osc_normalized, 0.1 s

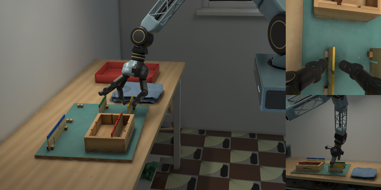R 674 -225 86, 16 32 -93, 98 2 18, 19, tips 0 -22 176, 30 123 158, 0 20 178, -30 121 160. Camera 289 1389 755, 19 -91 -36, -98 -19 -3

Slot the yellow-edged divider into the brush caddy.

[0.001, 0.001, -0.018, 0.000, 0.000, 0.000, 0.87, 0.000, 0.010, 0.000, 0.000, 0.000, 0.000, 0.000, -0.014, 0.001, 0.000, 0.000, 0.000]
